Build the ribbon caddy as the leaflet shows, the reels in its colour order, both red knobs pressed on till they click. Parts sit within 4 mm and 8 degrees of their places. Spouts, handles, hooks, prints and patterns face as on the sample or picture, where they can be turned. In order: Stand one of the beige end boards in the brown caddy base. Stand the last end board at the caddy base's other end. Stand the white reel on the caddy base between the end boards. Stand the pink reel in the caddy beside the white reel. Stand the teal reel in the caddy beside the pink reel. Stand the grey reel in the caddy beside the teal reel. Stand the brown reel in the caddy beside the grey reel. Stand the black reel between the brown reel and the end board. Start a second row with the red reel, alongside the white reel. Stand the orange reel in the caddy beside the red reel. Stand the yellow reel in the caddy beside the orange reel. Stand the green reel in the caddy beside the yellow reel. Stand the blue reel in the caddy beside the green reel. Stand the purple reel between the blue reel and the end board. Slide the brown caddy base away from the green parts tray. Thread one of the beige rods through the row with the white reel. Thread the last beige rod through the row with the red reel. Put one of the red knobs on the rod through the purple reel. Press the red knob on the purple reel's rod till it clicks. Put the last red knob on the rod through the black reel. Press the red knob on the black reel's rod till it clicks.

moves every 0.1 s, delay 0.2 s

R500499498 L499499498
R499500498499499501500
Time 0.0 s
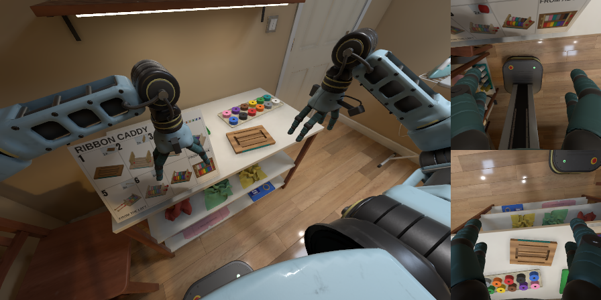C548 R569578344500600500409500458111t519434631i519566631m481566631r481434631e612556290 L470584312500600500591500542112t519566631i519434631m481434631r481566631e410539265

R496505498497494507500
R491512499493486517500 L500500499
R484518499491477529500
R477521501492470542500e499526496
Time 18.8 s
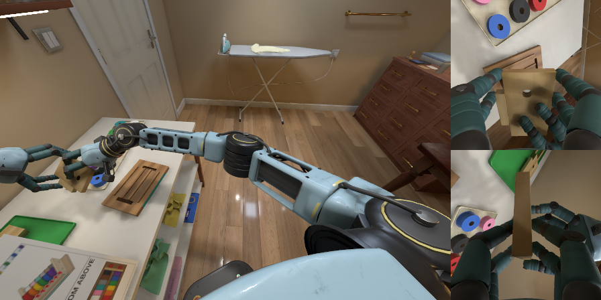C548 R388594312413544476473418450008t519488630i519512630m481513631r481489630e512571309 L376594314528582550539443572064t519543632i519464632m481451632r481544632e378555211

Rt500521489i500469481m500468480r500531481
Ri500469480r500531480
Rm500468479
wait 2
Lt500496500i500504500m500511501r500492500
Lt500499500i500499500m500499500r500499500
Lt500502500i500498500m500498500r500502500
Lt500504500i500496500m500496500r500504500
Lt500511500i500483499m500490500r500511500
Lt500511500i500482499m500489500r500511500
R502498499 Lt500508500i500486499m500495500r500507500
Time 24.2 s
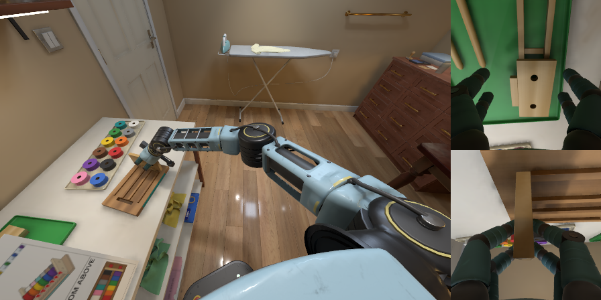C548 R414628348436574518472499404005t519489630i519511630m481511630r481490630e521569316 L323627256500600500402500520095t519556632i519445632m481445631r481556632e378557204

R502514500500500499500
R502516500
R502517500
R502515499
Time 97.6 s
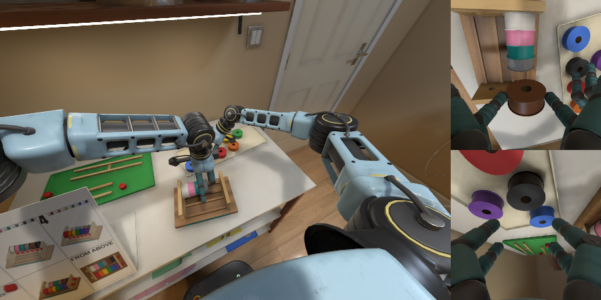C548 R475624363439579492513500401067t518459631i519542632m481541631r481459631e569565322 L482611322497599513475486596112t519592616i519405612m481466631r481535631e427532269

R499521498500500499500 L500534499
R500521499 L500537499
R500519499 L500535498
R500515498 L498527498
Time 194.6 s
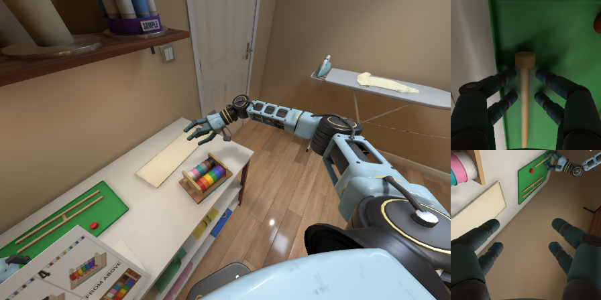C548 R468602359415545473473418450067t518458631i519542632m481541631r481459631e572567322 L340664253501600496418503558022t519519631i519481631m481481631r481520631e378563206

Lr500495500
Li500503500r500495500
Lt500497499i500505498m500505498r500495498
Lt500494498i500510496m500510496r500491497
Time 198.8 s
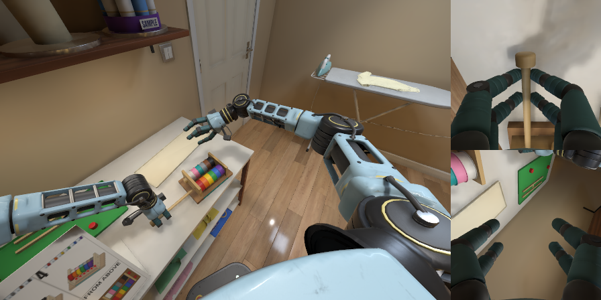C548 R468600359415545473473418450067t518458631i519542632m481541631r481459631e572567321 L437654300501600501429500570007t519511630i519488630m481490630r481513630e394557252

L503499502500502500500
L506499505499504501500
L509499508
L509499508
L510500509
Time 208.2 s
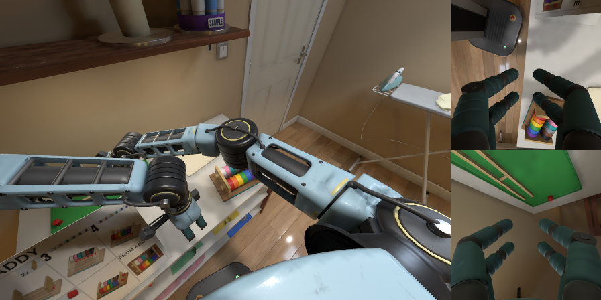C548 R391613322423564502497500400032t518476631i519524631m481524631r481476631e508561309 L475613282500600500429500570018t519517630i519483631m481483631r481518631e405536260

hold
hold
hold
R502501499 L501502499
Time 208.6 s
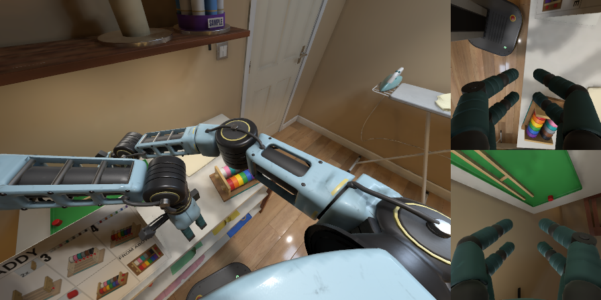C548 R391613322423564502497500400032t518476631i519524631m481524631r481476631e508561309 L475613282500600500429500570018t519517630i519483631m481483631r481518631e405536260

R501506499e499509499 L501507499e500508500
R501514499e499516499 L501514499e500515500
R501522499e499524499 L501521500e500523500
R502528499e499529499 L501528500e500528500
R502532499e499532498 L501533500e500531501
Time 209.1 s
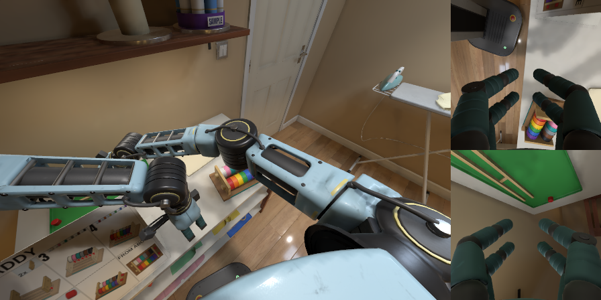C548 R391613322423564502497500400032t518476631i519524631m481524631r481476631e508562309 L475613282500600500429500570018t519517630i519483631m481483631r481518631e405537260

R502530499e499530498 L501531499e500529501
R501525499e499527499 L501525499e500525500
R501523498e499526499 L501523499e499525499
R501524498e499527499 L501525499e499527499
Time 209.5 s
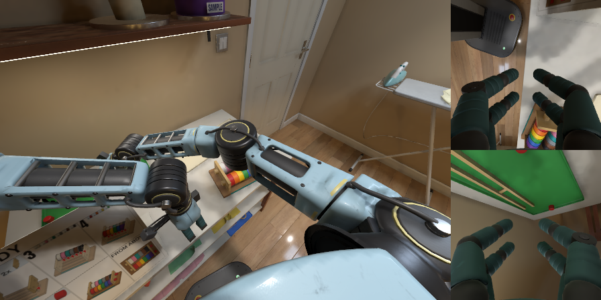C548 R391615322423564502497500400032t518476631i519524631m481524631r481476631e508563308 L475615282500600500429500570018t519517630i519483631m481483631r481518631e406537260

R502526499e500528499 L501527499e499528500
R502524499e500526499 L501524499e499526500
R502522499e500524499 L501522499e500523500
R501520499e499522499 L501520499e500521499
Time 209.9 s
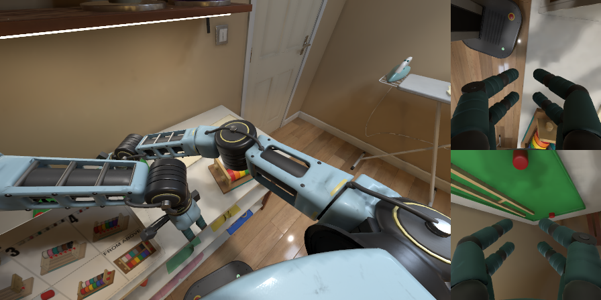C548 R391615322423564502497500400032t518476631i519524631m481524631r481476631e508562308 L475614282500600500429500570018t519517630i519483631m481483631r481518631e405537260

R501522499e499525500 L501523499e500524499
R501521499e500526500 L501522500e499525499
R501518499e501523501 L501518500e499523499
R501510499 L501511500
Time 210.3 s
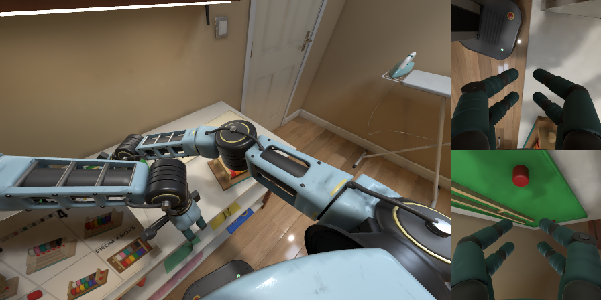C548 R391614322423564502497500400032t518476631i519524631m481524631r481476631e508562308 L475614282500600500429500570018t519517630i519483631m481483631r481518631e405537260

hold
hold
hold
R502500499 L500500499
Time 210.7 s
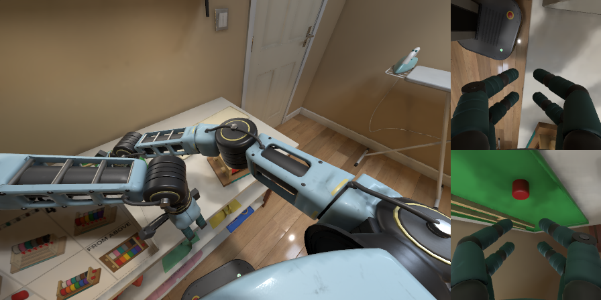C548 R391613322423564502497500400032t518476631i519524631m481524631r481476631e508561309 L475612282500600500429500570018t519517630i519483631m481483631r481518631e405536260

hold
hold
R502506501
R502515504500501500500
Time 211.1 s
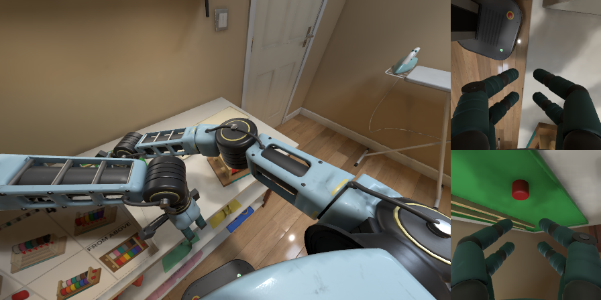C548 R391613322423564502497500400032t518476631i519524631m481524631r481476631e508561309 L475613282500600500429500570018t519517630i519483631m481483631r481518631e405536260

R502521504
R501522503
R501520501
R501518500
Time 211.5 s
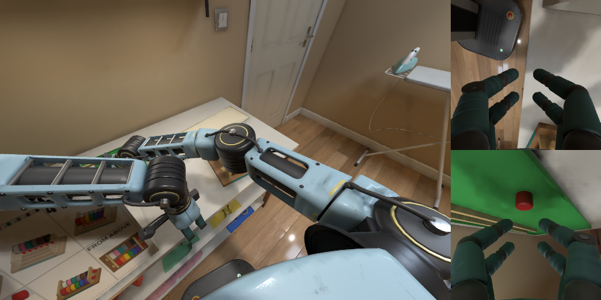C548 R392618323423564502496499400032t518476631i519524631m481524631r481476631e507564308 L475613282500600500429500570018t519517630i519483631m481483631r481518631e405536260

R502513499
R502507499
hold
hold
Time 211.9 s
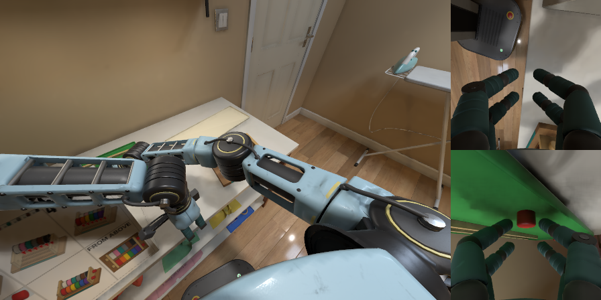C548 R392624324423564503496500400032t518476631i519524631m481524631r481476631e506569305 L475613282500600500429500570018t519517630i519483631m481483631r481518631e405536260

hold
Rt500505500i500495500m500495500r500505500
hold
Rt500505500i500495500m500495500
Ri500497499m500496499r500503499
Rt500506498i500490497m500490497r500510497
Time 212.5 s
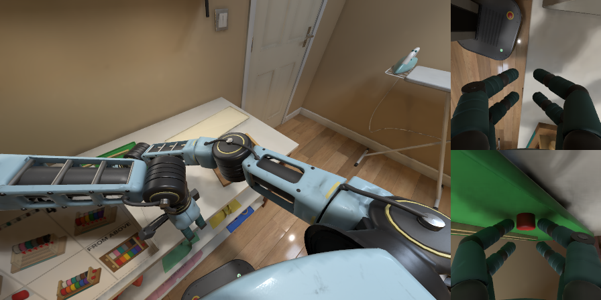C548 R392625324423564503496500400026t518479631i519522631m481522631r481478631e506569305 L475613282500600500429500570018t519517630i519483631m481483631r481518631e405536260

Rt500511496i500483494m500484494r500516494
R501495499t500511496i500483494m500484494r500516494 L502500502
R501485499i500485495m500491497r500509497 L504499509500502500500
R505475500499501499500t500507498i500489496m500499500r500500501 L506498516501503501500
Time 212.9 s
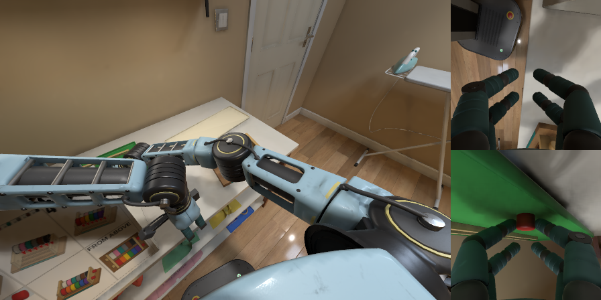C548 R392625324423564503496500400020t518482630i519518630m481513629r481487629e506569305 L475613282500600500429500570018t519517630i519483631m481483631r481518631e405536260

R515467501495503498500t500505499i500492498m500504502r500496502 L507497520501504501500
R530463504490505495500t500503500i500495499m500506503r500494503 L508497522502504501500
R549465507483509492500i500496499m500507502r500494502 L509497523502504501500
R564469510477512489500t500502500i500497499m500506502r500494502 L509497523502504501500
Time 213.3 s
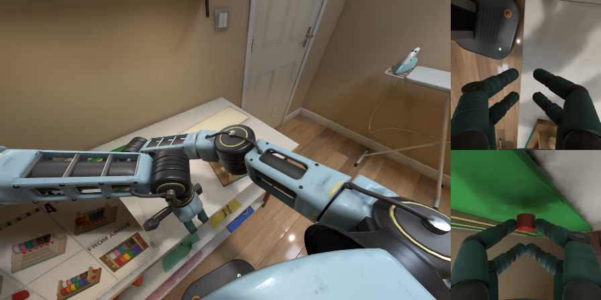C548 R393618324424565503495498400019t518482630i519518631m481507627r481492627e508564309 L476612287499600500431499573018t519517630i519483631m481483631r481518631e408537262

R573472511474514487500 L509497523501504501500
R576473511472515486500t500501499i500497499m500503501r500496501 L508497523501504501500
R577473511471515486500i500498500m500503501 L508497523502504501500
R577475512471515486500 L508496522502504501500
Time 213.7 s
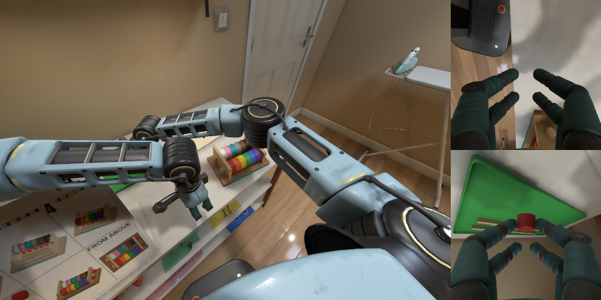C548 R412607327432573496480476405021t518482631i519519631m481514630r481486630e525553320 L478611295498600502435497576018t519517630i519483631m481483631r481518631e412537265

R577476512471516486500 L509496522502505500500
R577478513471516486500t500503499i500494498m500498499r500502499 L509496522501505500500
R578480514471517486500t500504499i500492497m500495498r500504499 L508496522501505501500
R578482514471518486500t500505499r500505499 L508496522501504501500
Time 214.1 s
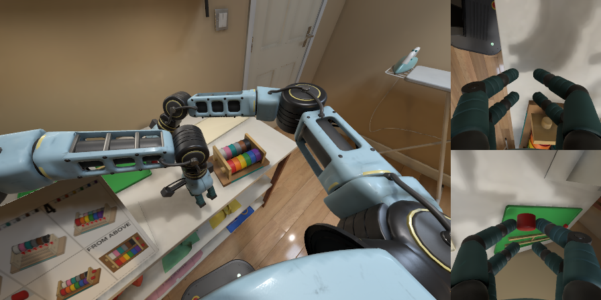C548 R439598332442580483457452423022t518481631i519520631m481516631r481483630e545548325 L481610303497600503439496579018t519517630i519483631m481483631r481518631e417538267

R579484514471520486500i500492498m500496499r500504499 L509496522502504500500
R579487515471521486500i500493498 L509497521502505500500
R579491516472522486500t500503499i500495498m500501500r500499500 L510499521502505500500
R579494517472524486500t500502500i500496499m500503501r500497501 L509502520501505500500
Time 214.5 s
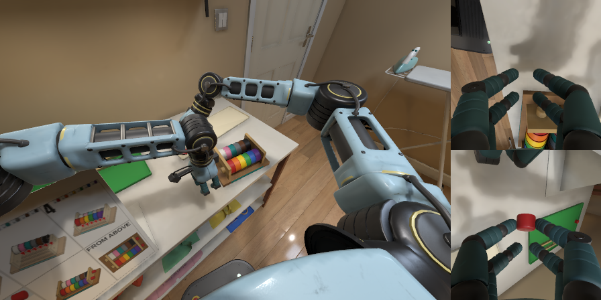C548 R466592337450580467434440455020t518482631i519518631m481512629r481487629e564547324 L484609312496600504443495582018t519517630i519483631m481483631r481518631e422539270

R580498517473525486500i500497499m500504501r500496501 L508507518501504500500
R580502518474527486500t500501500e537501482 L507513514501503500500
R579508519475529485500i500498500m500503501r500497501 L506519509
R577513520476530485500 L505521506501501500500
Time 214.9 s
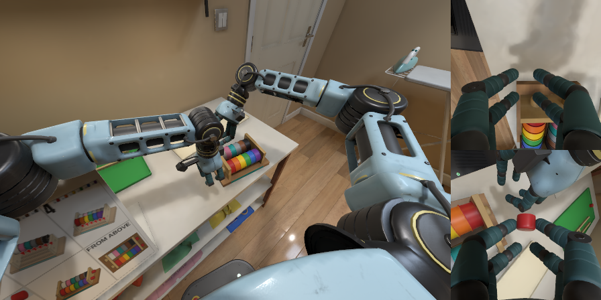C548 R493589343451575456417444496021t518481631i519519631m481513629r481486630e580548319 L487610319497600505448494585018t519517630i519483631m481483631r481518631e428541272

R575519521478532484500m500502501r500498501 L504521504
R573526521480534484500 L505518503
R570533522482535483500i500498499 L507512503
R564539521485535483500t500501500m500501500r500499500 L508506503
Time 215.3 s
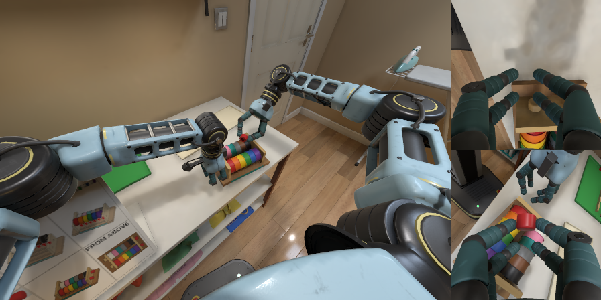C548 R520593351447571453416464540022t518481631i519519631m481516630r481483630e592549313 L489616323496600505450494586018t519517630i519483631m481483631r481518631e431545274

R554541519488532484500
R542541514491527486500
R524541507494518490500
R509539501497511494500
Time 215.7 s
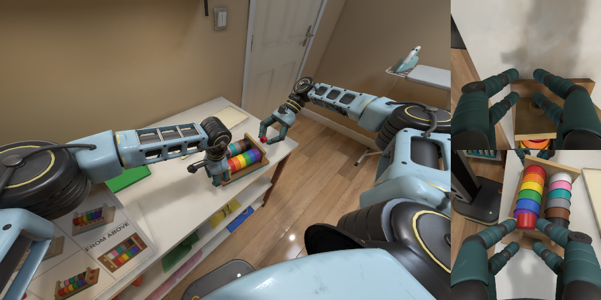C548 R542605359443573462436490576022t518481631i519519631m481517631r481482631e598552308 L491619324496600505450493586018t519517630i519483631m481483631r481518631e434547274

R498532497i500499500
R495523496
R496512496
hold
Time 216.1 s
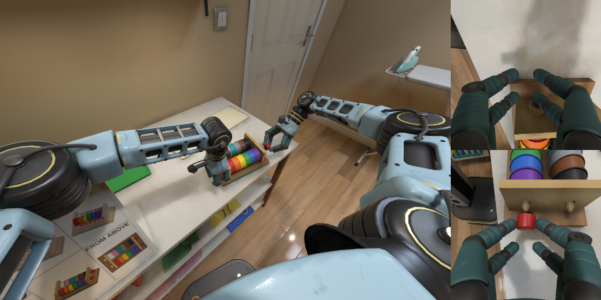C548 R548619362444576467450500586022t518481631i519519631m481517631r481482631e598555308 L491619324497600506450493586018t519517630i519483631m481483631r481518631e434547274

hold
hold
hold
hold
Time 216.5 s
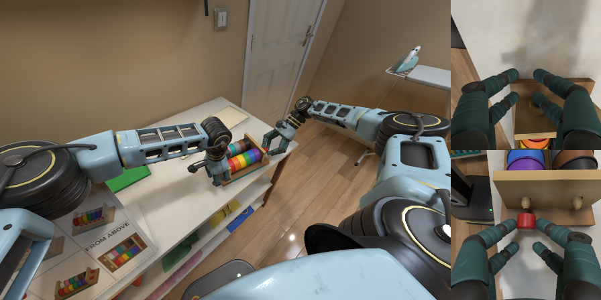C548 R547622361444576468450500587022t518481631i519520631m481517631r481482631e598556308 L491619324496600506450493586018t519517630i519483631m481483631r481518631e434547274

R498499498 L499499499
L498499498
hold
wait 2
R498498498500498500500
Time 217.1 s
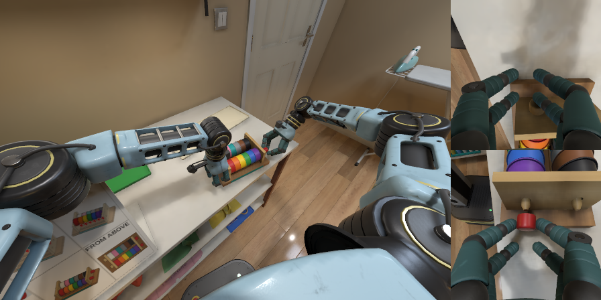C548 R547622361444576468450500587022t518481631i519520631m481517631r481482631e598556308 L491619324497600506450493586018t519517630i519483631m481483631r481518631e434547274

R496498497500497500500 L499499500
R494497497500496500500 L499500500501501500500
R493497497500496500500
R493498496
R494498496
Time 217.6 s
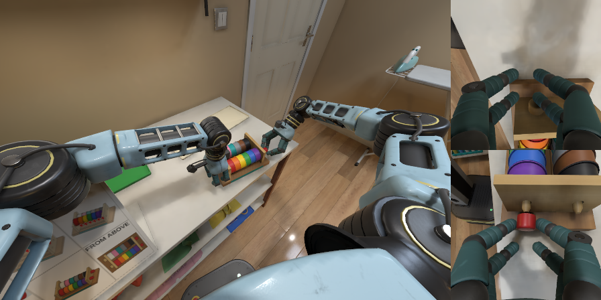C548 R546622360445576466448500585022t518481631i519520631m481517631r481482631e597556309 L491619324497600506450493586018t519517630i519483631m481483631r481518631e434547274

R494499495e498497503
R495499496
R494499495 L500499498
R495499496
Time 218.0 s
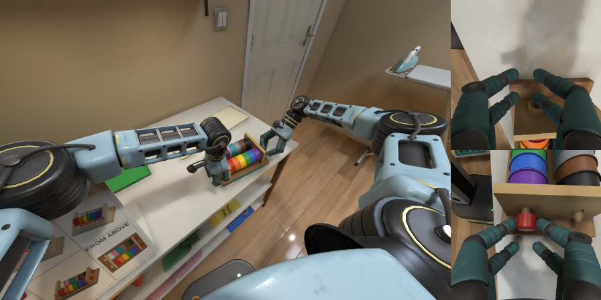C548 R544622359446576465446500584022t518481631i519520631m481517631r481482631e597555309 L491619324496600506451493587018t519517630i519483631m481483631r481518631e434547274

R496499497
hold
R499499498
hold
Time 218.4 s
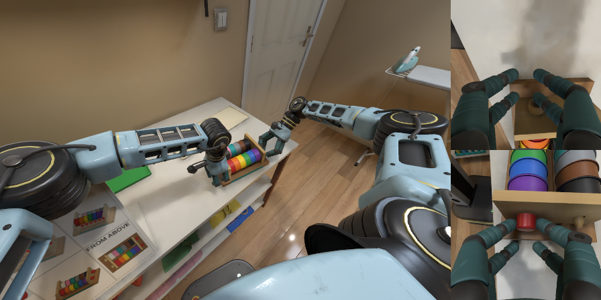C548 R542622358446576465446500584022t518481631i519520631m481517631r481482631e597555309 L491620324496600506451493587018t519517630i519483631m481483631r481518631e434547274

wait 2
Rt500501500i500499500
Rt500499500i500501500m500501500r500499500
Rt500496500i500504500m500504500r500496500
Rt500495500i500504500
Ri500503500m500504500r500496500
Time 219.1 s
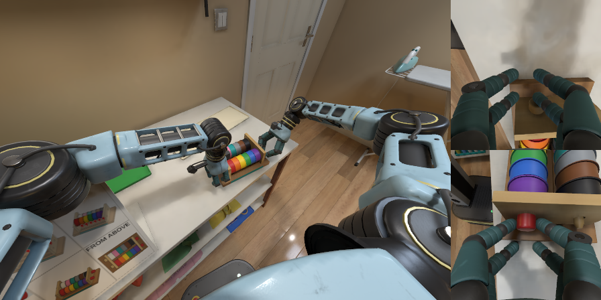C548 R542622358446576465446500584023t518481631i519520631m481517631r481482631e597555309 L491620324496600506451493587018t519517630i519483631m481483631r481518631e434547274

Ri500501500m500503500
hold
R500499499t500501499
R504500501500502500500
R508500503500503500500
